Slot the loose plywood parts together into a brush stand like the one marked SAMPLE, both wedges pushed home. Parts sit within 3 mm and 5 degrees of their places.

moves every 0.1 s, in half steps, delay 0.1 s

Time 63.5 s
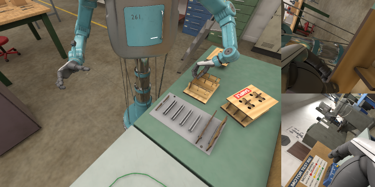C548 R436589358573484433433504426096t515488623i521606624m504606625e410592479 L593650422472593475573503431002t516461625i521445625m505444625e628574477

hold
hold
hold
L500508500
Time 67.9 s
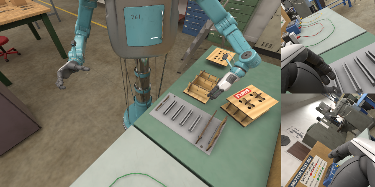C548 R436589358573484433433504426096t515488623i521606624m504606625e410592479 L593635371472595513558506581016t515469625i521438626m505438625e622580452

L493500437511432499500
L492500441509432499500
L490500446504432499500
L489500450502432501500
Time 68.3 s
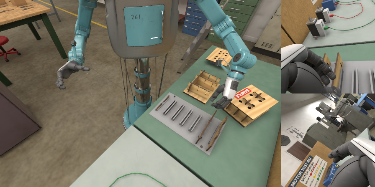C548 R436589358573484433433504426096t515488623i521606624m504606625e410592479 L591634356466594506507496600016t515469625i521438626m505438625e619583448

L488500454500432500500
L486500458496432501500
L486502464494432500500
L487504468493432502500
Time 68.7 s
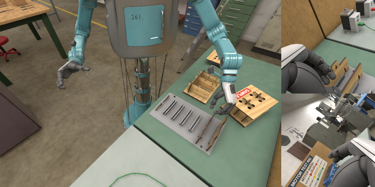C548 R436589358573484433433504426096t515488623i521606624m504606625e410592479 L589634346466593491465496593016t515469625i521438626m505438625e611590445

L486512472491438501500
L488526479492450499500
L492550491496470499500
L498568499498488499500
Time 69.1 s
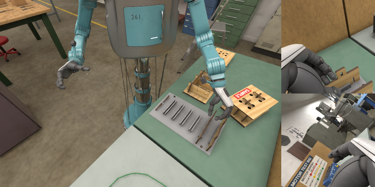C548 R436589358573484433433504426096t515488623i521606624m504606625e410592479 L586638339473592471427499568016t515469625i521438626m505438625e595598442

L502562501
L502540501
L501518503
L499508502
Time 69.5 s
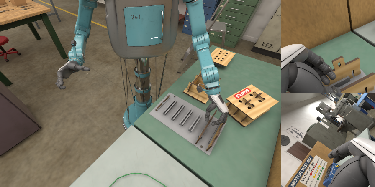C548 R436589358573484433433504426096t515488623i521606624m504606625e410592479 L586649339473592470425500566016t515469625i521438626m505438625e590600442

hold
L500500500
L500500500
L497508497
L496518494
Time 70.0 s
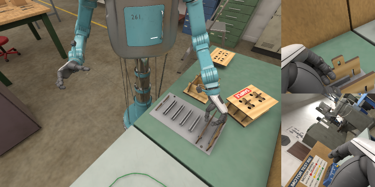C548 R436589358573484433433504426096t515488623i521606624m504606625e410592479 L586649339474592470425500566016t515469625i521438626m505438625e590600443

L492526491
L490530491
L490532491e490498484
L490530491
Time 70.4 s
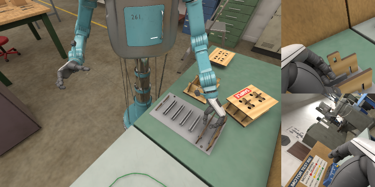C548 R436589358573484433433504426096t515488623i521606624m504606625e410592479 L585653338473592470425500566016t515469625i521438626m505438625e587600440

L494524492
L494518494
L497512497
hold
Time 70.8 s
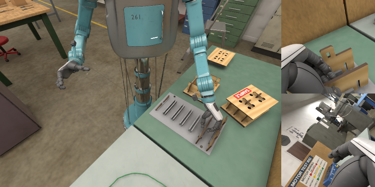C548 R436589358573484433433504426096t515488623i521606624m504606625e410592479 L583659336474592470425500566016t515469625i521438626m505438625e585600438

hold
Lt500495500i500504500m500503500
Lt500493500i500506500m500505500
Lt500493500i500507500m500505500
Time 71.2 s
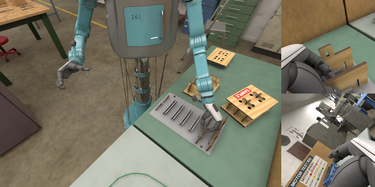C548 R436589358573484433433504426096t515488623i521606624m504606625e410592479 L583660335474592470425500566012t515467625i521440626m505439625e585600437

Lt500493500i500507500m500505500
Lt500494500i500507500m500505500
Lt500499499i500502499m500505500
Lt500493498i499505498m500501499
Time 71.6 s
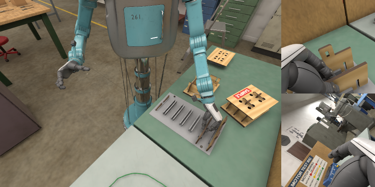C548 R436589358573484433433504426096t515488623i521606624m504606625e410592479 L583660335474592470425500566003t515462626i522445627m505444626e585600437

Lt501488496i499507497m500501498
Lt501485495i499508497m500501498
Lm500503498
Lt501488496i499509497
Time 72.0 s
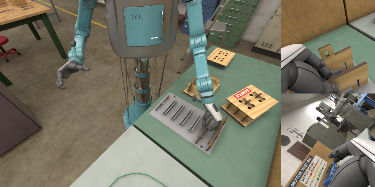C548 R436589358573484433433504426096t515488623i521606624m504606625e410592479 L583660335474592470425500566002t515461625i521445626m505444625e585600437

hold
hold
L500488500
L500472500
L500442500
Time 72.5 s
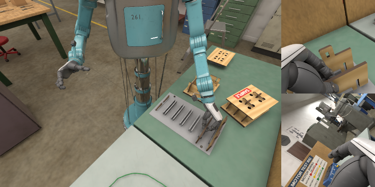C548 R436589358573484433433504426096t515488623i521606624m504606625e410592479 L583658335474592470425500566001t515461625i521445626m504444625e585600438

L500414500
L501388498
L503378503e532486498
L513394525498500499500
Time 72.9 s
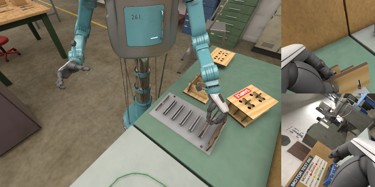C548 R436589358573484433433504426096t515488623i521606624m504606625e410592479 L583639335474592470425500566001t515461625i521445626m504444625e589599439

L527424553496500499500
L544460584495500496500
L558486607493500496500
L562500621495500496500
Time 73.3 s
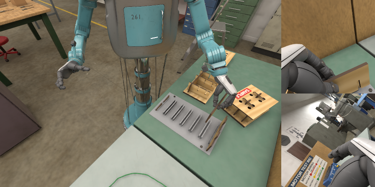C548 R436589358573484433433504426096t515488623i521606624m504606625e410592479 L588626346475591467425503566001t515461625i521445626m504444625e598599448

L561502623497500497500e557472634
L557502624e555456634
L552500624e545442632
L545500626504502501500
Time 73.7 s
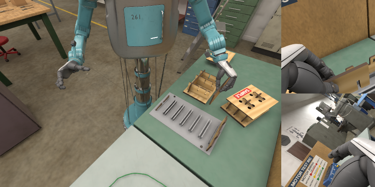C548 R436589358573484434433504426096t515488623i521606624m504606625e410592479 L602625374477591464425507566001t515461625i521445626m504444625e609593476

L541504625507504504500
L536514617509504505500
L528526602507502504500
L516546562
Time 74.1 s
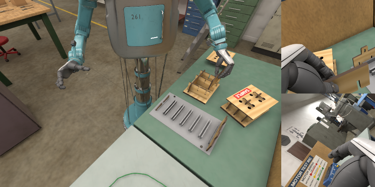C548 R436589358573484434433504426096t515488623i521606624m504606625e410592479 L610627400474591469426502568001t515461625i521445626m504444625e614578502

L507562523502500501500
L502554501
L501534498503500499500e498512493
L500514500
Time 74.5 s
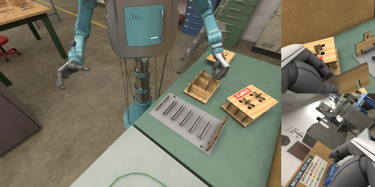C548 R436589358573484433433504426096t515488623i521606624m504606625e410592479 L611638405473591470427501568001t515461625i521445626m504444625e610577508

hold
hold
hold
hold
L500504500501496498500
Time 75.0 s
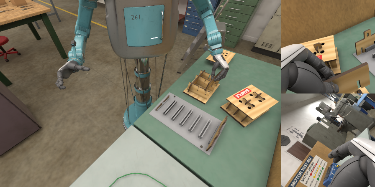C548 R436589358573484433433504426096t515488623i521606624m504606625e410593479 L611639405473592470426501568001t515461625i521445626m504444625e610578507

L498506499501490496500
L498508499501490496500
L498508499499494496500
L500510500
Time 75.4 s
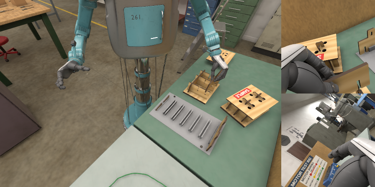C548 R436589358573484433433504426096t515488623i521606624m504606625e410593479 L611640405477592469423502564001t515461625i521445626m504444625e606581507

L500512500
L500512500
L500510500
L500510500
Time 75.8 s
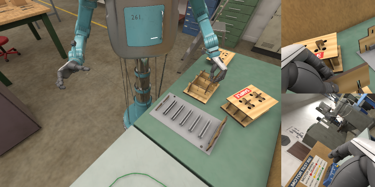C548 R436589358573484433433504426096t515488623i521606624m504606625e410593479 L611643405478592469423503563001t515461625i521445626m504444625e604583507

L500510500
L500512500
L500512500
L500510500
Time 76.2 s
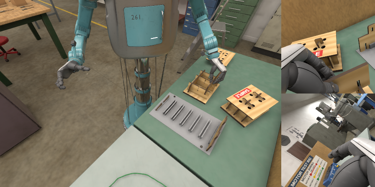C548 R436589358573484433433504426096t515488623i521606624m504606625e410593479 L611645405478593469423503563001t515461625i521445626m504444625e603584507

L500510500
L500512500
L500512500
L500510500
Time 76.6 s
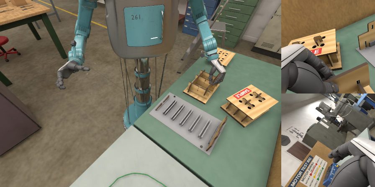C548 R436589358573484433433504426096t515488623i521606624m504606625e410593479 L611648405478593469423503563001t515461625i521445626m504444625e602585506

L500510500
L500510500
L500510500
L500510500
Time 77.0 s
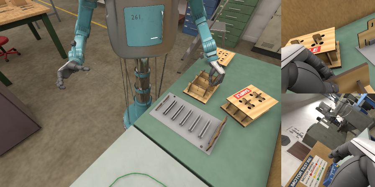C548 R436589358573484433433504426096t515488623i521606624m504606625e410593479 L611650405478593469423503563001t515461625i521445626m504444625e602586506

L500510500
hold
L500502500
hold
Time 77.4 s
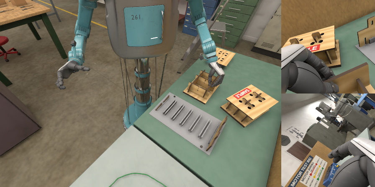C548 R436589358573484433433504426096t515488623i521606624m504606625e410593479 L611651405478593469423503563001t515461625i521445626m504444625e601587506

hold
L500508500
L500518500
L500526500
L500528500
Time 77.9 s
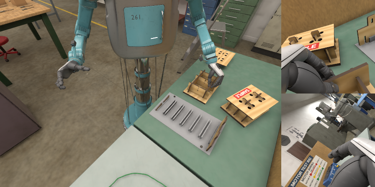C548 R436589358573484433433504426096t515488623i521606624m504606625e410593479 L611654405478593469423503563001t515461625i521445626m504444625e600587505

L499522502
L500514500t502491497i499507497m500502499
Lt501497499i500502499m500501500
L500502500t500501500i500499500m500499500
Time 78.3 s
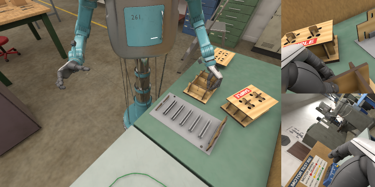C548 R436589358573484433433504426096t515488623i521606624m504606625e410593479 L611658405478592469423503563002t515461625i521445626m504444625e598589504

Lt500501500i500499500m500498500
Lt500502500i500498500m500498500
Lt500502500i500498500m500497500
Lt500506500i500493500m500495500
Lt500506500m500494500
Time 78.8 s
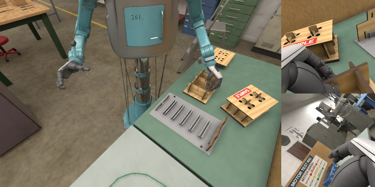C548 R436589358573484433433504426096t515488623i521606624m504606625e410593479 L611658405478593469423503563008t515464625i521442626m504441625e598589504

Lt500505499i500495499m500497500
Lt500502499
Lm500501500
Li500501500
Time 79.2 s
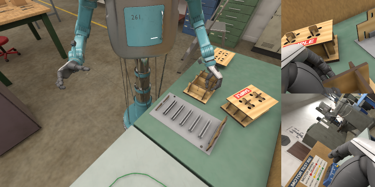C548 R436589358573484433433504426096t515488623i521606624m504606625e410593479 L611658405478593469423503563018t515469624i521437625m504436625e598589504

Li500501500
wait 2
L503488503
L506472508
L506442508e528466518
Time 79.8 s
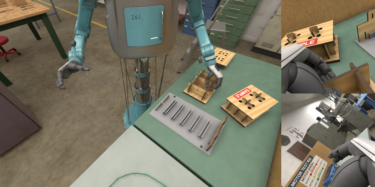C548 R436589358573484433433504426096t515488623i521606624m504606625e410593479 L612656406478593469423503563017t515469624i521437625m504437625e599589504

L504416506
L501406490
L497412470501502503500
L491444430501504504500
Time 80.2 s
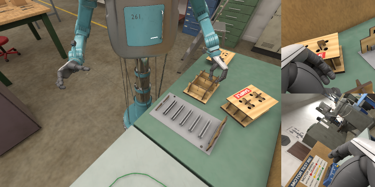C548 R436589358573484433433504426096t515488623i521606624m504606625e410592479 L612639405478593469423503563017t515469624i521437625m504437625e605582508

L487478393501506504500e541532400
L486496376501506504500e529544379
L484500375501504504500e512542378
L479500376499504504500
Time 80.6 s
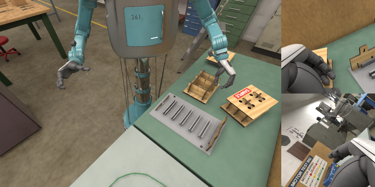C548 R436589358573484433433504426096t515488623i521606624m504606625e410592479 L610635383474592471425500566017t515469624i521437625m504437625e613586490

L475498376
L473498376499502502500
L469500376
L466500378497500501500
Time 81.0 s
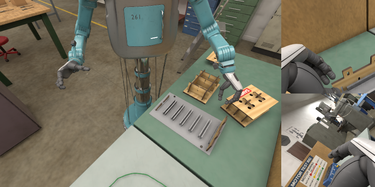C548 R436589358573484433433504426096t515488623i521606624m504606625e410593479 L605634357472591471426498567017t515469624i521437625m504437625e610594464

L465502381496498499500
L468514399
L473530420498498499500
L485552455498498499500
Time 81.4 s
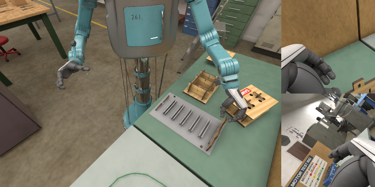C548 R436589358573484433433504426096t515488623i521606624m504606625e410593479 L598636333472591470426499567017t515469624i521437625m504437625e599595440

L494568485
L497560501
L499540504
L499520502
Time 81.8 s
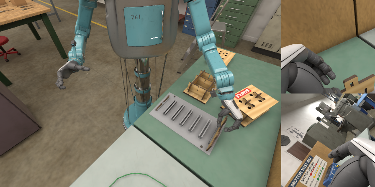C548 R436589358573484433433504426096t515488623i521606624m504606625e410592479 L597647330472591469425500566017t515469624i521437625m504437625e593595434

hold
hold
hold
L497508497
L494518494
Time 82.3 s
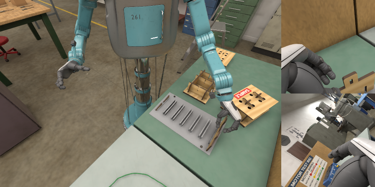C548 R436589358573484433433504426096t515488623i521606624m504606625e410592479 L597649330472591469425500566017t515469624i521437625m504437625e593595434

L492528491
L492534491
L490532491
L491528489
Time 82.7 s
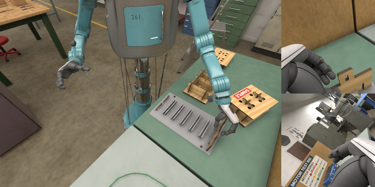C548 R436589358573484433433504426096t515488623i521606624m504606625e410592479 L595655328472591469425500566017t515469624i521437625m504437625e590595431

L490524491
L494520494
hold
L500504500
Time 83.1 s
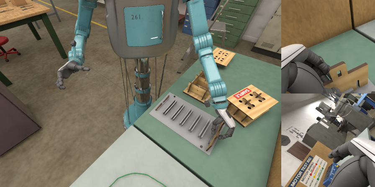C548 R436589358573484433433504426096t515488623i521606624m504606625e410592479 L594659326472591469425500566017t515469624i521437625m504437625e586594427

hold
Lt500496500i500505500m500505500
hold
Lt500496500i500505500m500505500
Lt500496500i500505500m500505500
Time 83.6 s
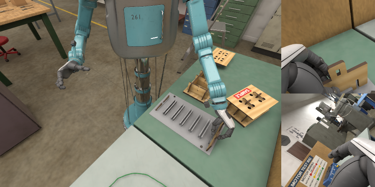C548 R436589358573484433433504426096t515488623i521606624m504606625e410592479 L594660326472591469425500566011t515467624i521441625m504441625e586594427

Lt500496500i500505500m500505500
Lt500496500i500505500m500505500
Lt500499499i500501499m500501499
Lt501495498i499503498m500501498
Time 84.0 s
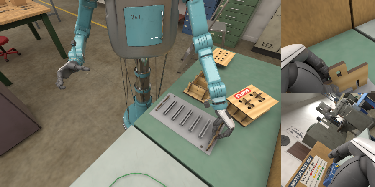C548 R436589358573484433433504426096t515488623i521606624m504606625e410592479 L594660326472591469425500566004t515464625i521446626m504445626e586594427

Lt501491497i499505498m500502498
hold
Li500505498
Lm500503499
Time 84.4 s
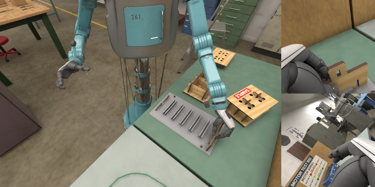C548 R436589358573484433433504426096t515488623i521606624m504606625e410592479 L594660326472591469425500566002t515463624i521446625m504445625e586594427

hold
hold
L500490500
L500478500e514500509
L500456500e521500513
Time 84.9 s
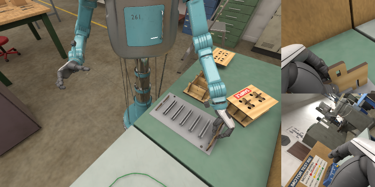C548 R436589358573484433433504426096t515488623i521606624m504606625e410592479 L594660326472591469425500566002t515463624i521446625m504445625e586594427

L500434500
L500408500
L500394500
L500398500
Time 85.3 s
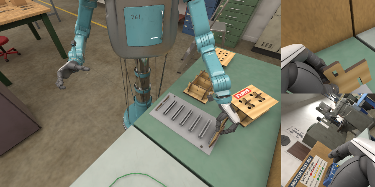C548 R436589358573484433433504426096t515488623i521606624m504606625e410592479 L594646326473591469425500566002t515463624i521446625m504445625e591594431

L500412500
L500438500
L500462500
L501482498
